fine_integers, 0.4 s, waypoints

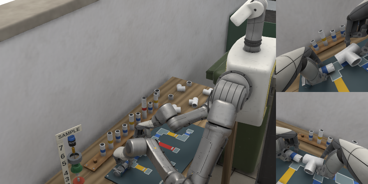R 521 95 66, 5 34 -94, 99 -14 0, 18, tips 14 25 134, 16 69 135, 7 48 68, -11 46 60. L 538 220 32, -3 -21 -98, -99 14 0, 11, tips 15 -31 134, 16 -68 135, 7 -48 67, -11 -47 60. Base. Camera -135 1336 1245, 40 -75 -52, -89 -45 -4
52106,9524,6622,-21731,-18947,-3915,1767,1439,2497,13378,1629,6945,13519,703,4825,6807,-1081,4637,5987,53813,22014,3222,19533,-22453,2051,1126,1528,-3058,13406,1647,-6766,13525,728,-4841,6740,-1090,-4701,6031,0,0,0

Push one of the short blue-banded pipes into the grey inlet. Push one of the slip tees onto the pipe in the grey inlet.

52612,10720,3627,-21728,-18945,-3913,238,1241,3998,13062,1843,5533,13112,699,4828,6802,-1080,4641,5980,54185,22938,3220,19756,-22226,2170,0,1328,-4458,13006,1879,-5412,13022,726,-4844,6733,-1089,-4707,6030,-6,2,4
